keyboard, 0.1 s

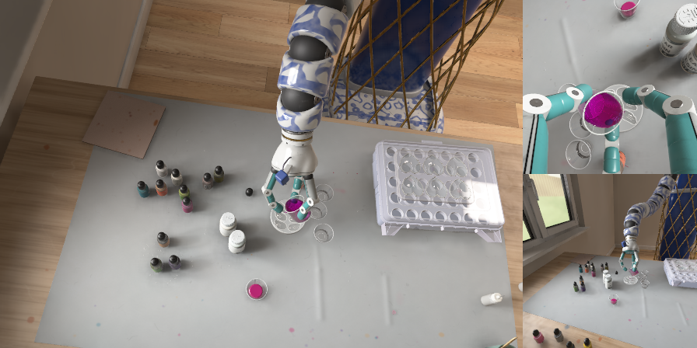R 137 864 318, 3 80 -60, -61 49 62, 41, tips 0 -31 147, 21 12 145, -26 18 146. Camera 944, 8 91 41, 100 -9 0

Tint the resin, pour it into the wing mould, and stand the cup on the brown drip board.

> f3 s2 x15
